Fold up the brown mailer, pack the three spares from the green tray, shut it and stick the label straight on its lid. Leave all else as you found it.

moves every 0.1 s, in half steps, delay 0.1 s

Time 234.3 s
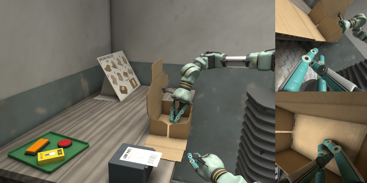C517 R545612500466587464550549571023t500534630i512508654m490504654e605555578 L556622438475509596520403514031t500467630i512488655m482490657e628594347

Ri500514502m492506501
Ri501515501m491506501
Ri501516501m491507501
Rm491507501
Ri501517501m490508500 L482496505
Ri502518501 L461492511
Ri501519501m489508500 L453482514498502504500
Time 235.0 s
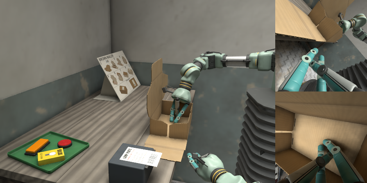C517 R545612500465587464550550571024t500534630i512508654m489505654e605555578 L555622438475509596520403514031t500467630i512488655m482490657e628594347

Ri501519501m492506500 L461472511497502510500
Ri502520502m493507501 L480464506494504521500
Rm493506501 L494460502491506533500
Ri503520502m494506502 L500458502489510539500
Ri503521501 L502454506489514541500i501500500
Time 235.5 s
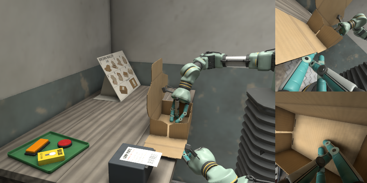C517 R545612500465586464550550571029t500534630i510509655m483509652e605555578 L549617440476509597532407517031t500467630i512487655m482490657e623594349

Ri502521501m495504503 L499448514493516535500
Ri503521500m495504503 L496444522496514524500
Ri503522500m495503503 L482448530501510508500i502504500
Ri503522500m495503503 L465458535505504492500i503504501
Ri504523501m495504503 L451468534510500475500i504505501
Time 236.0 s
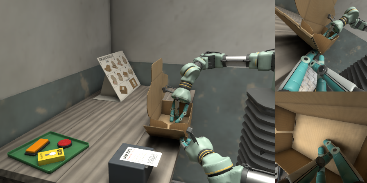C517 R545612499465586464550550571029t500534630i512510655m485508654e605555578 L548607443483509598550415516032t500467630i510485654m482490657e619591350

Ri503523501m495504503 L441476533513498465500i504504501m503501499
Rm497503502 L439480533515498459500i500501500m503502499
Ri503524500m496503502 L438482531515498459500i499499500m503503499
Ri504524500m494504502 L452486524511498467500m502503499
Rm493505502 Li499499500
